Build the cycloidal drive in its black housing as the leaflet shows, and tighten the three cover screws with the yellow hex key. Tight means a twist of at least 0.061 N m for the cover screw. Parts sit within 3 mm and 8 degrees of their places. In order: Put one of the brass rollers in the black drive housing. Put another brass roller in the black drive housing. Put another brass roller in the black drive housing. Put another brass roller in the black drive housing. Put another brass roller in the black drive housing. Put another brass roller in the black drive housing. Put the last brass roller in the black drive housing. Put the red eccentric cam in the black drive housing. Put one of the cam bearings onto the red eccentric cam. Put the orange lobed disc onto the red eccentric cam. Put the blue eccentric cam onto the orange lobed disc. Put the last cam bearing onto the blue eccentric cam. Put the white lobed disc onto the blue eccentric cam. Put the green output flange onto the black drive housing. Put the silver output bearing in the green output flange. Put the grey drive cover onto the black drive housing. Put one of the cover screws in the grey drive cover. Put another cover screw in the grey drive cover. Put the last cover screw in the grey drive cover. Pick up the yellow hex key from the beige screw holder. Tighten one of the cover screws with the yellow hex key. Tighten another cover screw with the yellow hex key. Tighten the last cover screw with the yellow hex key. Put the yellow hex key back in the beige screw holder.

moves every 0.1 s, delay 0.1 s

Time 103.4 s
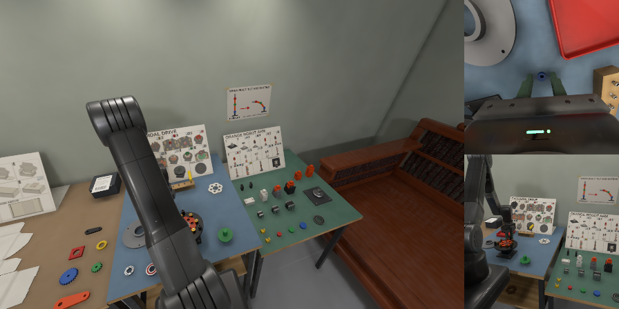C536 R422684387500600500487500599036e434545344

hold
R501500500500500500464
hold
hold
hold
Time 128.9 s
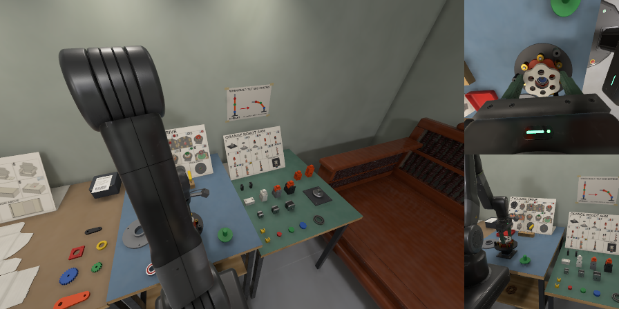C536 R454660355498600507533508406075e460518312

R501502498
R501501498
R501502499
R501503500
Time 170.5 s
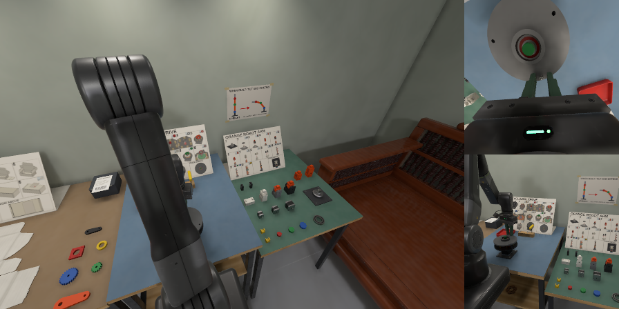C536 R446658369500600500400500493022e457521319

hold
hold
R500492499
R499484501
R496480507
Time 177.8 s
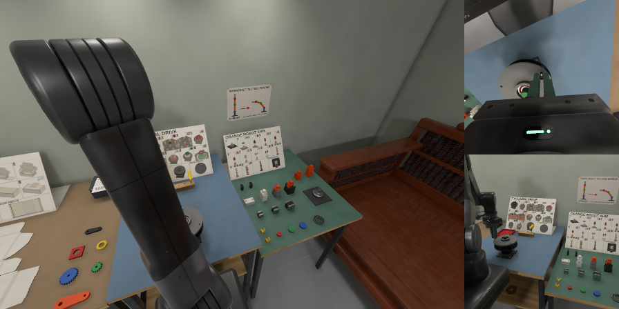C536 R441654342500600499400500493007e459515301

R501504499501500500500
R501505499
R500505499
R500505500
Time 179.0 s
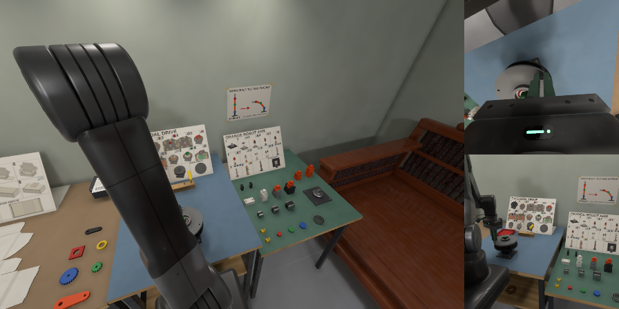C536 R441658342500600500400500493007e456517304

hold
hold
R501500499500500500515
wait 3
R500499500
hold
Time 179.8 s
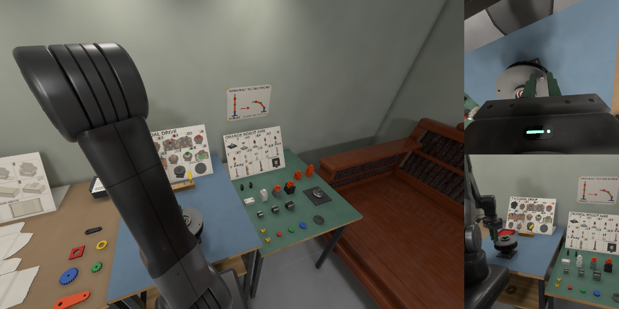C536 R441658342500600500400500493022e456517304

hold
hold
R500493500
R500485502
R500479508500502500500
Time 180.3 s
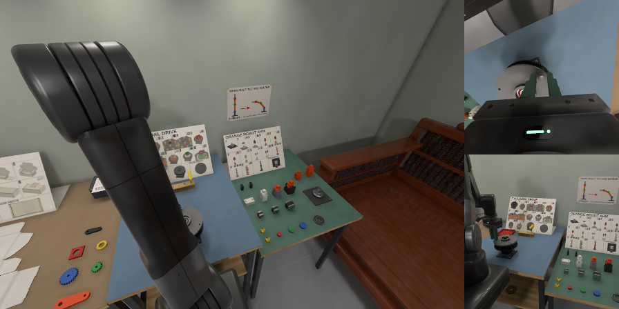C536 R441656342500600500400500493022e457516303

R499478517500505500500
R497487532500508500500
R497498544500510500500
R496505551500512500500
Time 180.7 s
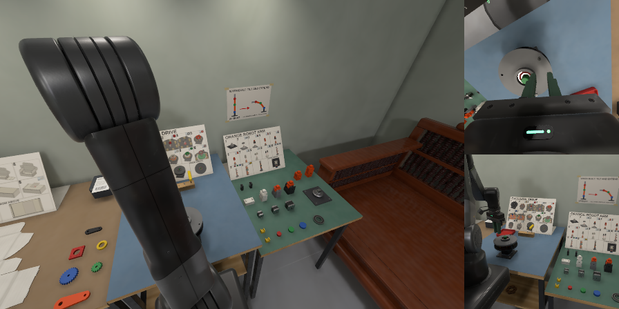C536 R440649353500600500400500502022e461515301

R496506551500513500500
R496507551500512499500
R496506551500512499500
R496506551501512500500
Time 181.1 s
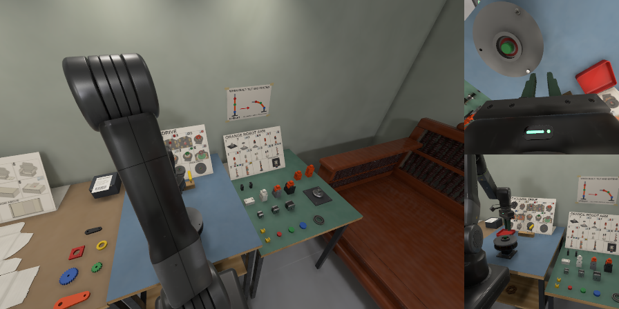C536 R439652375500600499402500521022e456521317

R496506550501513500500
R496506550501513500500
R496506550501512500500
R496506550500512500500
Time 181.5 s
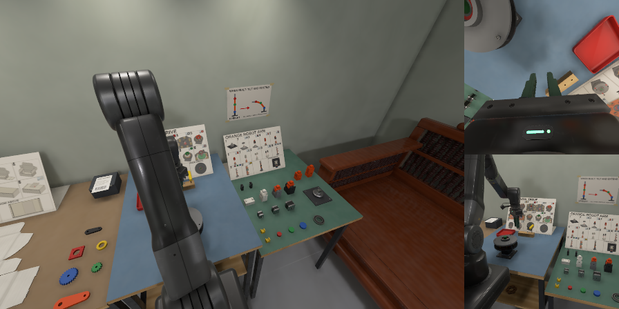C536 R437655397500600500408500539022e452529332

R496506550500512500500
R496508548501512500500
R496512542501511500500
R498521528501507500500
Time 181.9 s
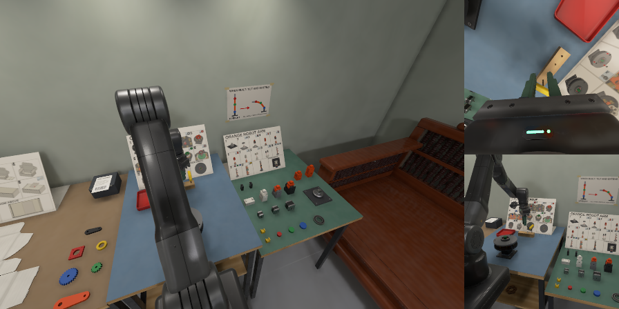C536 R435659418500600499416501555022e449540346

R499529514501503501500
R500525504
R500516500
R500507499
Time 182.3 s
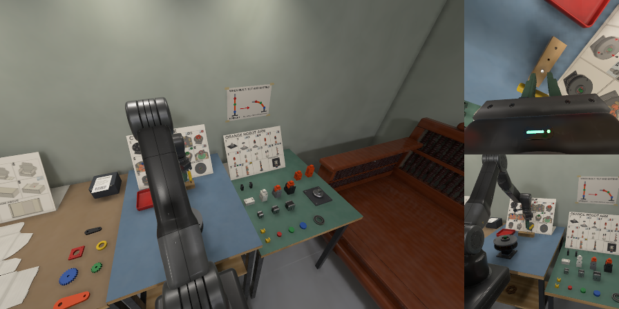C536 R435669424500600499419500559022e447549355

hold
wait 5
R501499498
hold
hold
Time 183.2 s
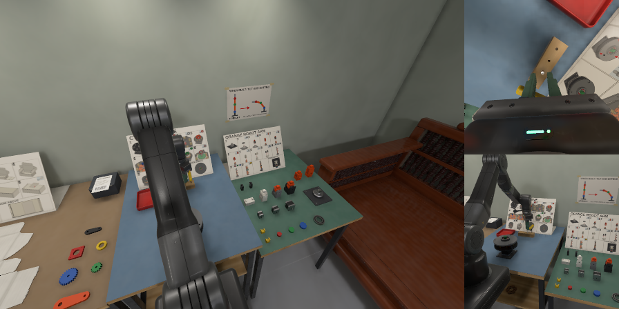C536 R435670424500600500419500559022e447550356

hold
R499504500
R499510501500501499500
R499512501
R500511500
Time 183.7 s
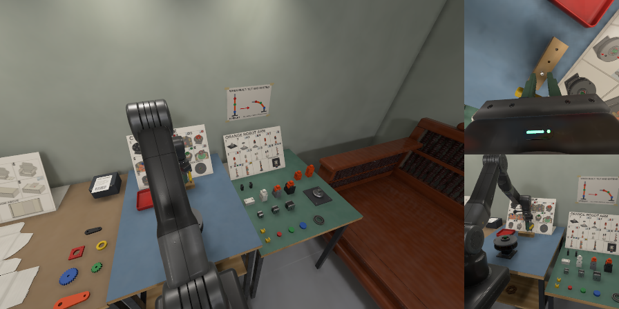C536 R435673424500600500419500559022e446551357

R500508500
R501506499
hold
hold
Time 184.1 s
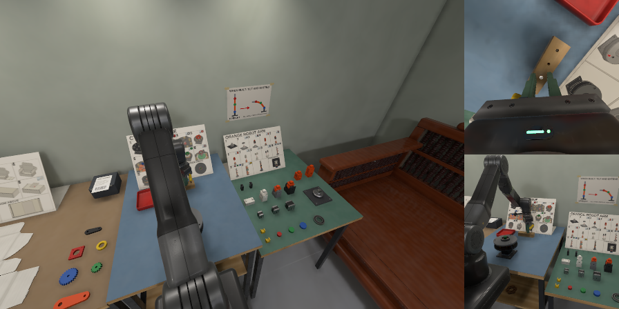C536 R435677424501600500420501559022e445554358

hold
R500499500500500500478
hold
R500500499
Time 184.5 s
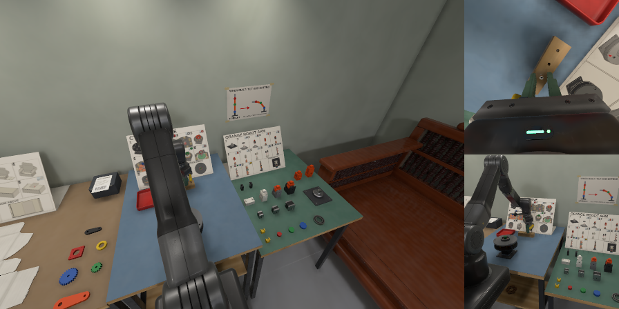C536 R435677425501600500420501559022e445554359

hold
hold
hold
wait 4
R500492499
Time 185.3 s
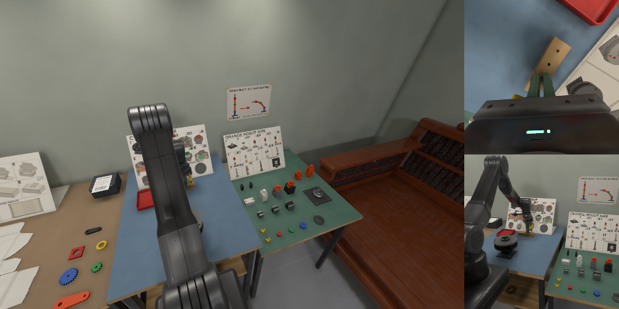C536 R435677424501600500420501559007e445554359

R501483499
R501469499
R502461497500499500500
R506462487500498500500
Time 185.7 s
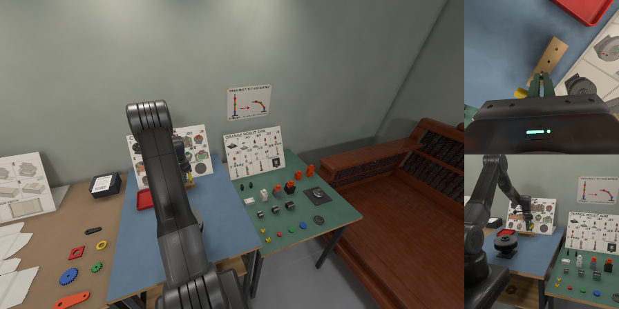C536 R435670424500600500420501559007e447550356

R511471476500496500500
R516481465500494500500
R519489456500493500500
R521493452499492500500
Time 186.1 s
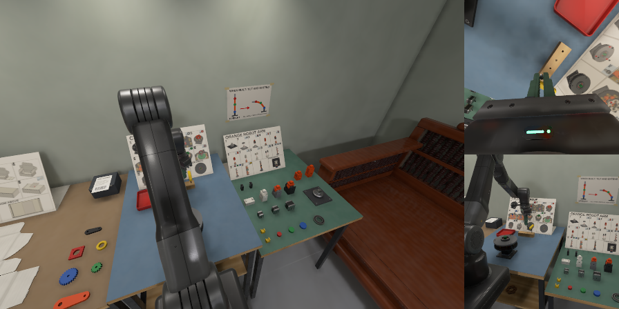C536 R439657415500600500416500555007e451538345

R521493452499492500500
R522493453499492500500
R522493453500492499500
R521493453500492499500
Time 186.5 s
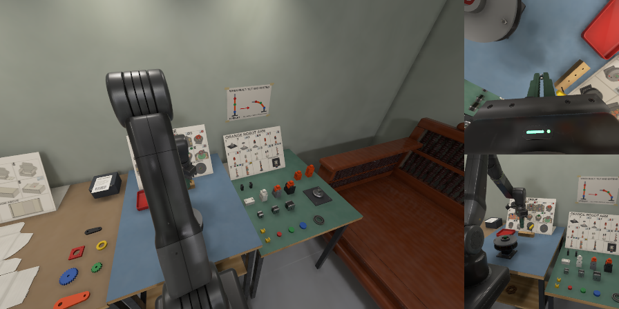C536 R448654395500600500410500544007e457528332

R521493452499492500500
R521494453499492500500
R521494453500492500500
R521493452500492500500
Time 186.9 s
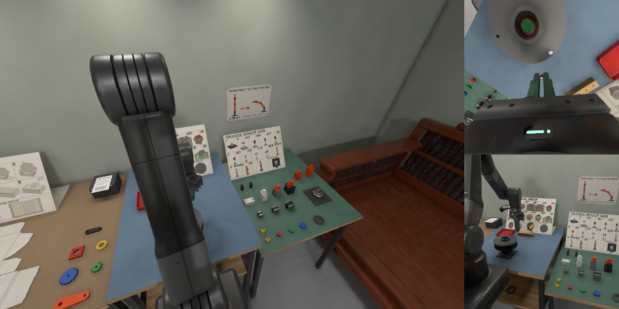C536 R456652375500600500406500533007e463520318

R521494454499493500500
R518501460499494499500
R514508469499495499500
R508511482500497500500
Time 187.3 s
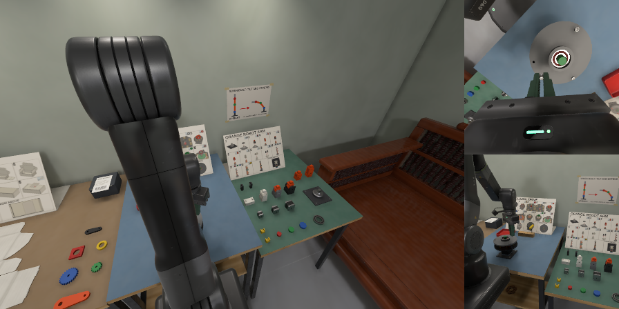C536 R465650356500600500403500522007e469515305

R504511492500499500500
R501507498
R500503500
hold
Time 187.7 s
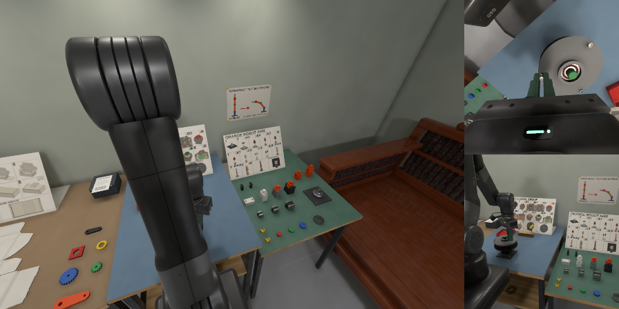C536 R467654351501600500402501520007e468515306

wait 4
R500500500
hold
R500500500
hold
hold
R500501500
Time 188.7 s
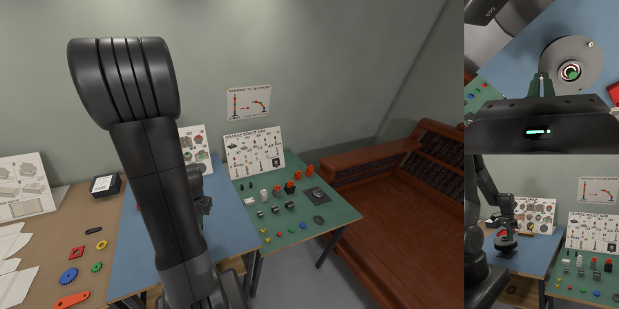C536 R467655351501600500402501520007e468515306

R500503500500499500500
R500504500
R500504500
R500504500
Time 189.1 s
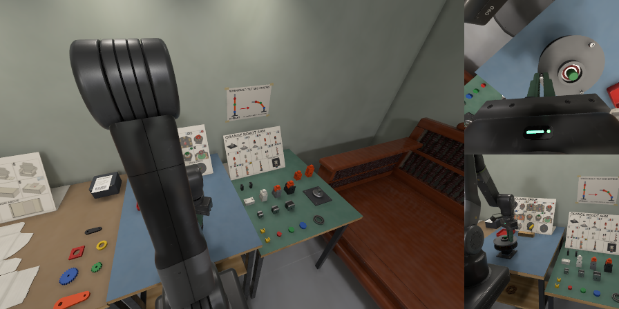C536 R467656351501600500402501519007e467516308

R500505500
R500505499
R500504499
R500503500
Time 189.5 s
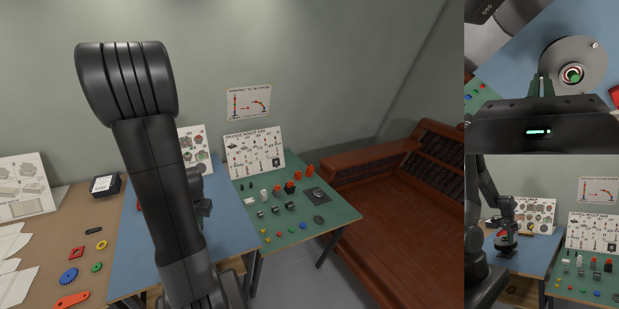C536 R467658351501600500402501519007e466516310

R500500500
hold
hold
hold
hold
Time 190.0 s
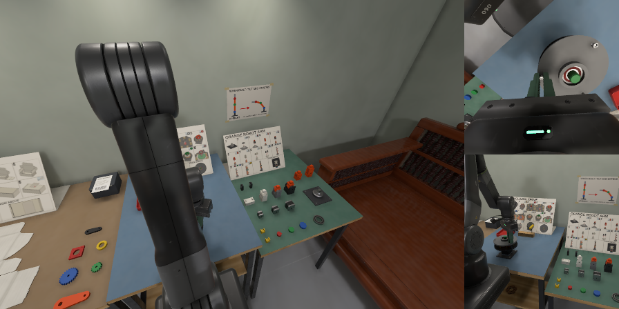C536 R467658351501600500402501519007e466517311

hold
R500500500500500500515
hold
hold
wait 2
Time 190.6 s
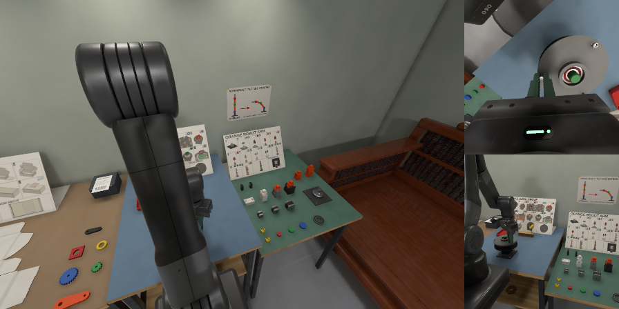C536 R467658351501600499402501519007e466517311

hold
hold
hold
R500492499
R500483501500499500500
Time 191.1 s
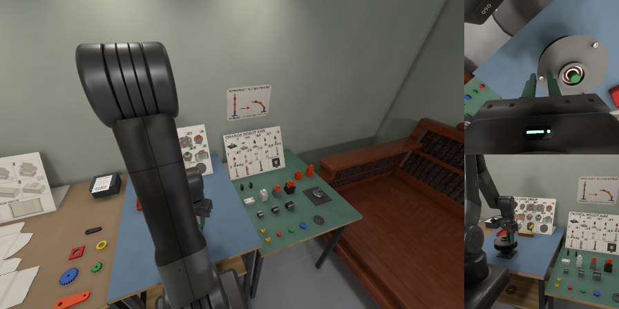C536 R467658351501600499402501519022e466517311

R498477508501493501500
R496478514500488500500
R496486511500491500500
R498495504
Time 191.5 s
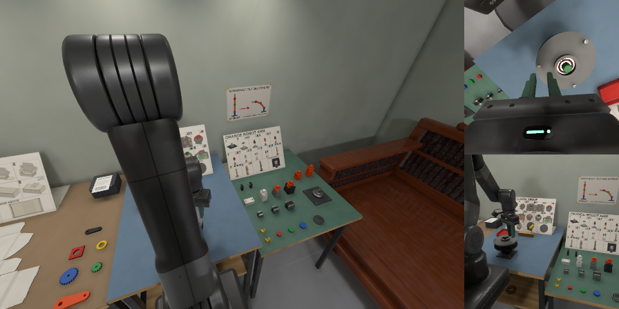C536 R466649355501600500400501508022e469514304

R500499500
hold
R499500502500498500540
R495500515500488500540
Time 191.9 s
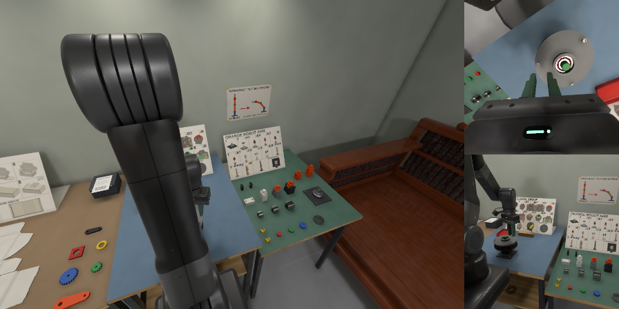C536 R465649356500600500400500506022e470514303

R491500530500477500540
R488500538500472500540
R488501538500471500540
R488501537501471500526
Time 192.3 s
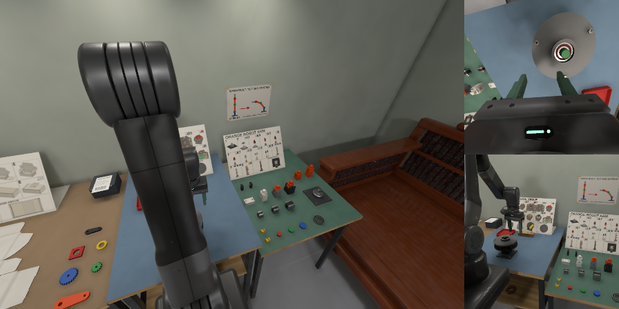C536 R461649369500600500404500473062e467517310

R489501537501471500500
R488500537500471500500
R488500536500471500500
R488501537501471500500
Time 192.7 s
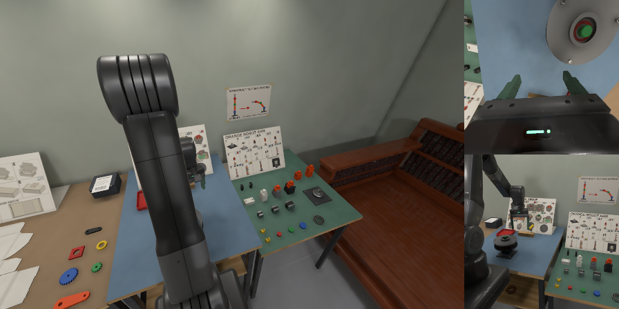C536 R456649385500600500425500434088e463521322

R489501537501471500500
R489500536500471500500
R488500536500471500500
R488501537501471501500
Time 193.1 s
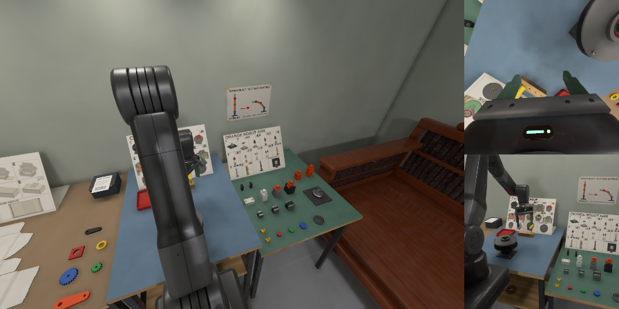C536 R452650401500600500460500409088e460527332

R488501537501471501500
R489500536500471500500
R489501535500472500500
R490506532501474500500
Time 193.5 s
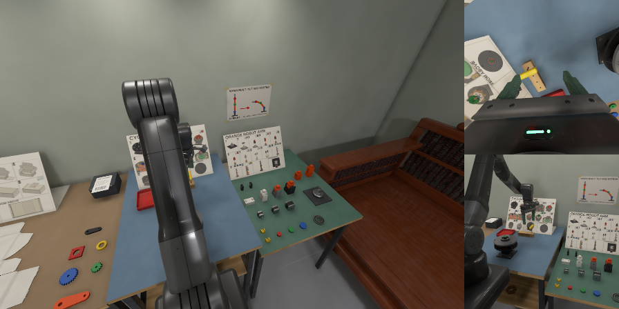C536 R447650417500600500502500400088e456535343

R491512527501478500500
R494514517501486500500
R498513508501494500500
R500507501
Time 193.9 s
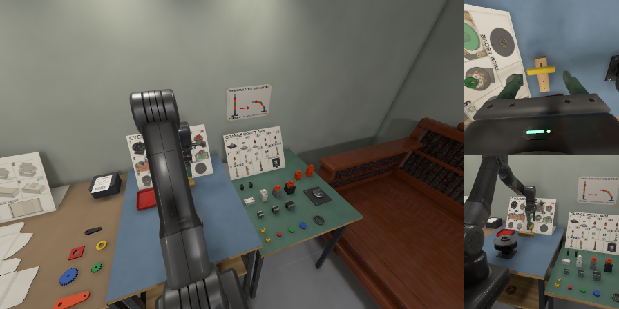C536 R443656427500600500529500404088e454543351

hold
R500499499
hold
R500501499
R500510499499499500500
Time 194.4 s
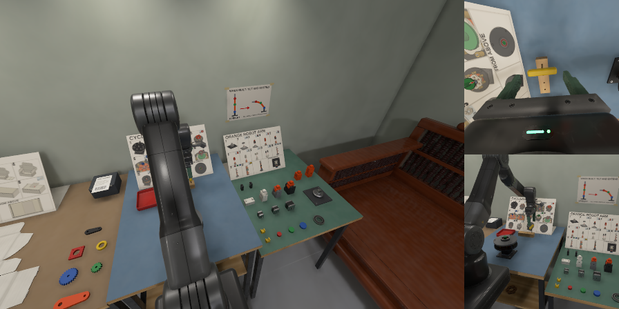C536 R443657428500600501530501405088e453544352

R499520498499497500500
R499525499
R499524499500499500500
R500519499
